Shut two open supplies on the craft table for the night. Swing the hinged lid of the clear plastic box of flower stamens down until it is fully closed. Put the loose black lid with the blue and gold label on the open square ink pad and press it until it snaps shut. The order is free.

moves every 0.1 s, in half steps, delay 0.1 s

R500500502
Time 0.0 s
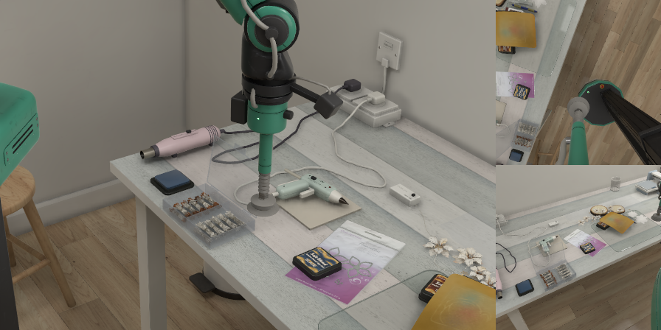C531 R509659484501600499452499412040e450538488

R502500504
R508502515500496498500
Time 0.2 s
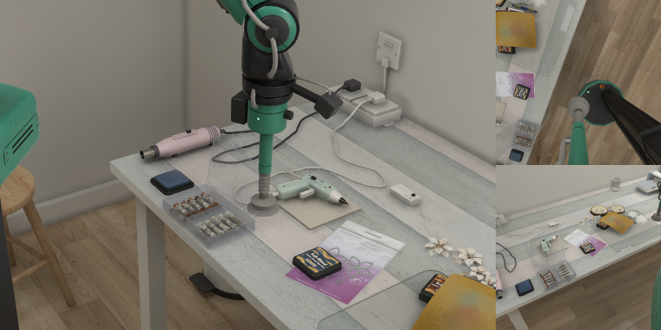C531 R509659485501600499452499412040e450538488

R524510533500492496500
R540518557499486494500
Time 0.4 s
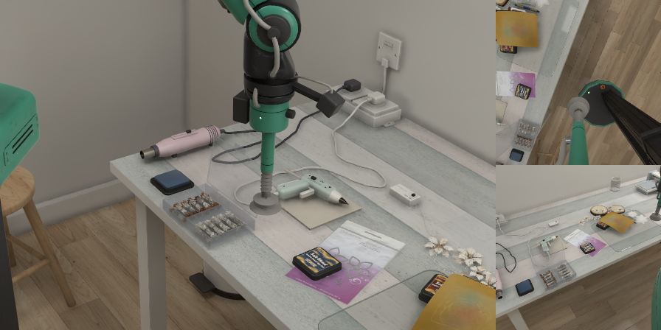C531 R511660486502600499454500411040e450538488

R551524584499480492500
R558530611501476488500
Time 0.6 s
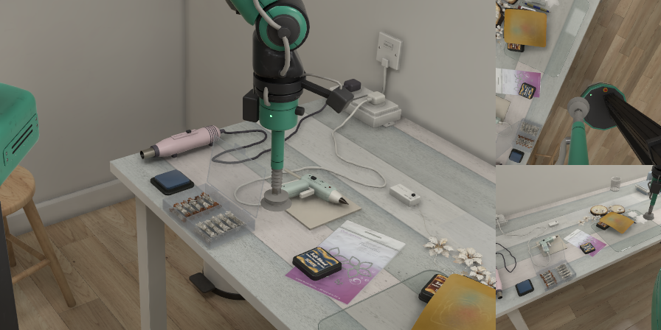C531 R516662493504600499459500409040e453540491

R559538635504472486500
R553542659506468485500
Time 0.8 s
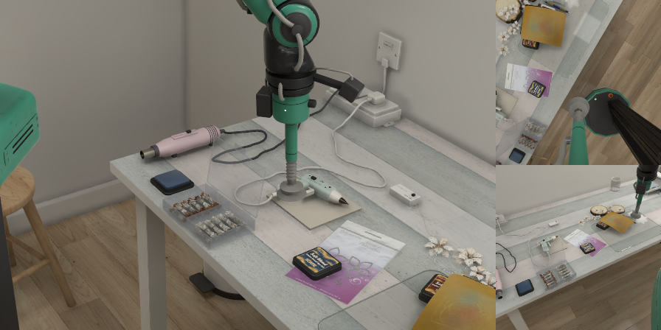C531 R522666506508600500468502405040e456544496

R542546680506464483500
R527550694508464483500
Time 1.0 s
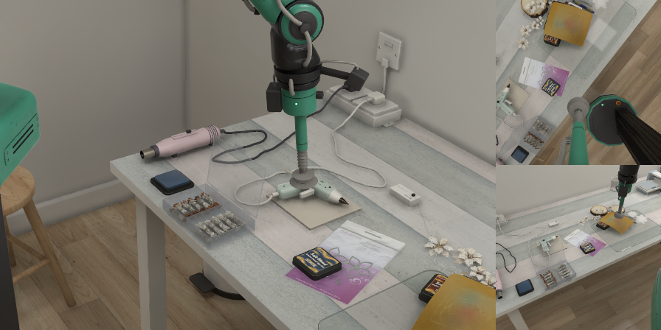C531 R528671525513599503481505402040e460550504

R506552702510464483500
R486550702510464483500
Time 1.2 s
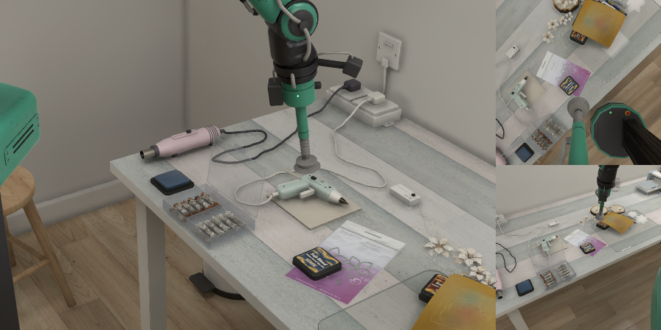C531 R530676546518598507494508400040e462556514

R466548695512464485500
R452546680511468487500
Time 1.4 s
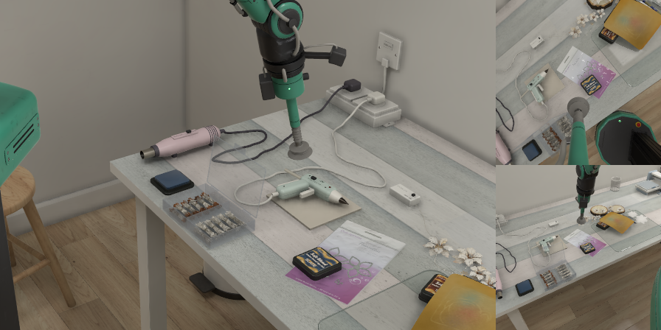C531 R527682568522597512508511401040e461563524

R444542659511470487500
R443534632511474489500
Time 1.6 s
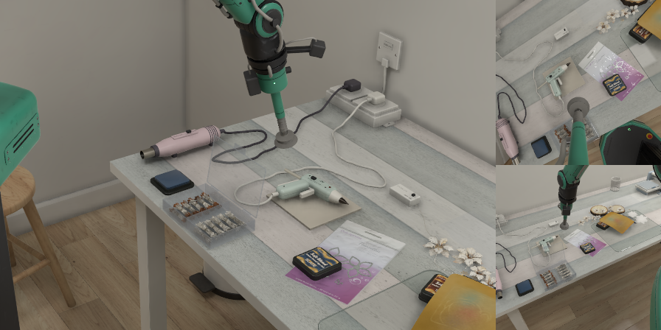C531 R522687587524595518520513403040e459569534

R446526605511480493500
R458518574509486495500
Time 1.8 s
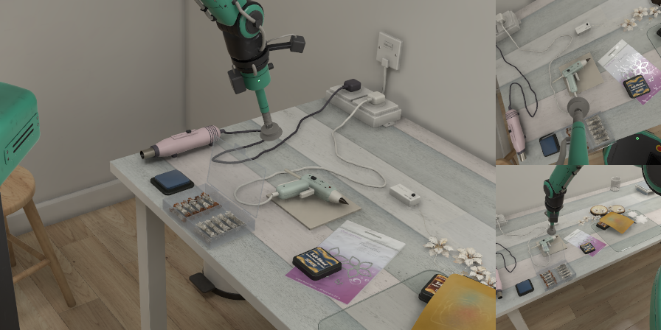C531 R515691600525594523529515406040e455574540

R471510541504490496500
R488504517
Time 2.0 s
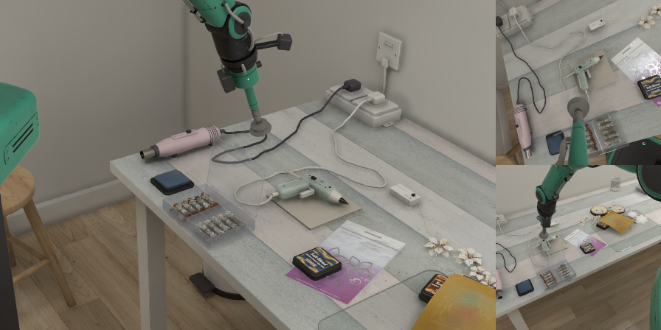C531 R511693607526593526534517407040e453577544

hold
hold
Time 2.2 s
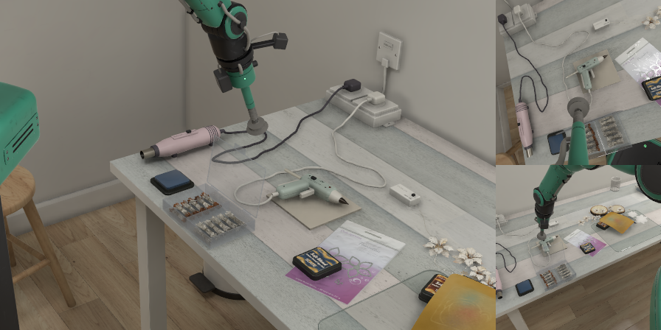C531 R510693609526593527535517408040e452578545

hold
R498498498
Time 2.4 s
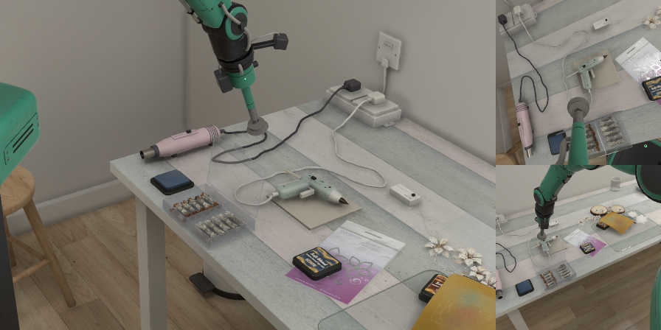C531 R510693608526593527535517408040e452578545

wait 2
R498496496
hold
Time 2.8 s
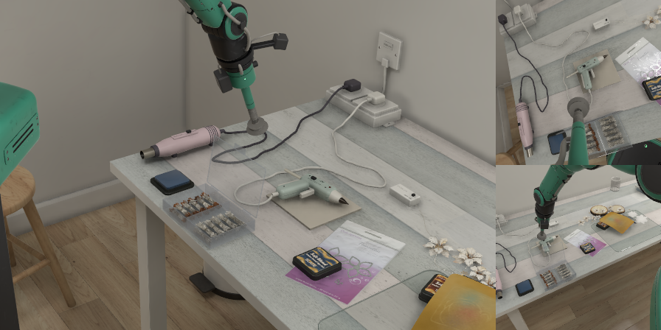C531 R510693609526593527535517408040e452578545

hold
hold
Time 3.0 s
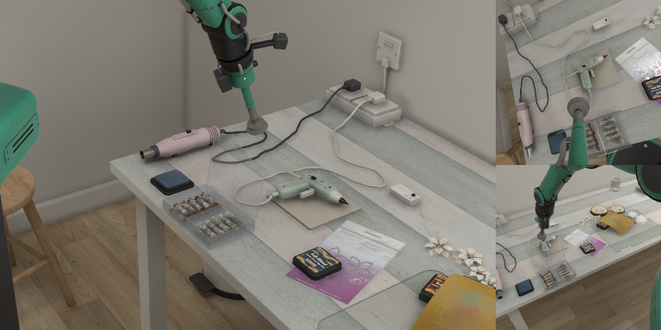C531 R510693608526593527535517408040e452577545

R498502500
R498512500e500514500
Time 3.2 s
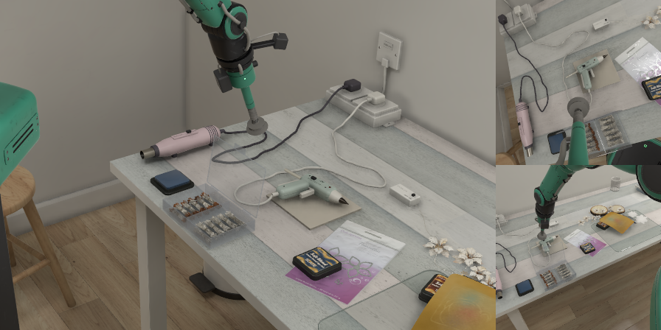C531 R510693608526593527535517408040e452577545

R498528498e500530500
R498544496e502544500
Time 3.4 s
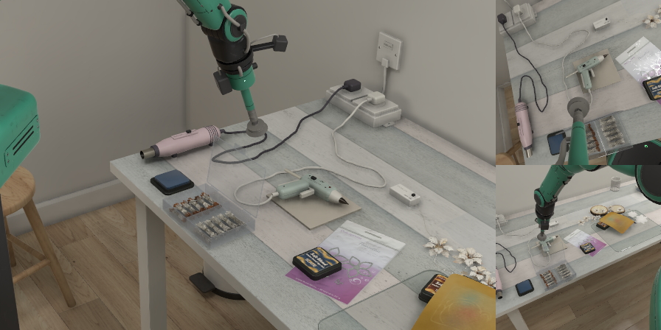C531 R510695608526593527535517408040e452579545

R500548498502500500500e502548500
R500544500e502546500
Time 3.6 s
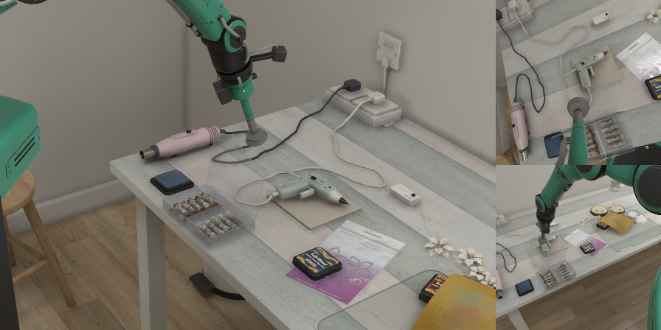C531 R510700608525593527535517408040e452583545

R500538498e500542500
R500534498e500538500
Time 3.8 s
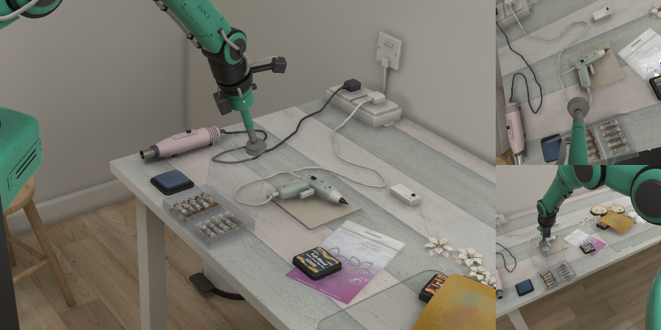C531 R510705608525593528535518408040e452589545

R498528498e498532500
Re498518500
